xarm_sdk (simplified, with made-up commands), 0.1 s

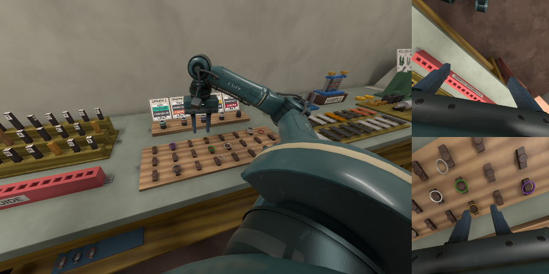R 396 -376 62, 1 0 -100, 64 76 0, 38. L 427 196 207, 0 0 -100, 0 100 0, 110. Base. Head -48 35. Camera 88 -65 332, 55 -60 -57, -74 -67 0
right.set_servo_cartesian([396.2, -375.8, 62.2, 179.8, 0.4, 139.8])
right.set_gripper_position(293)
left.set_servo_cartesian([427.1, 195.9, 206.8, 180.0, 0.0, -179.9])
left.set_gripper_position(850)
base.move(0.0, 0.0, 0.0)
head.move(-47.6, 35.0)

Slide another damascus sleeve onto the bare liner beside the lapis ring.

right.set_servo_cartesian([381.8, -320.8, 58.8, 179.8, -0.1, 141.3])
left.set_servo_cartesian([427.2, 196.0, 207.1, 180.0, 0.0, -179.9])
base.move(0.1, 0.1, 0.0)
